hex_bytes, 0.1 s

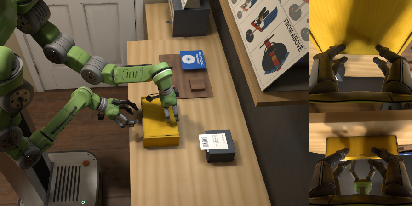R -85 1171 903, 81 59 6, -7 0 100, 50, tips 18 -33 146, 18 33 146, -18 33 146, -18 -33 147. L 88 1157 920, 23 97 1, -7 1 100, 70, tips 19 43 146, 18 -43 146, -18 -43 147, -18 43 147. Base. Camera 1249, 1 77 64, 100 -1 0

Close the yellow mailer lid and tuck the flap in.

7BB7CC7DF7FA8037D8BB580084D8008007B38008007BF80080084D7FF8008008008008008006EB800800800800800800800800800800800800800800800
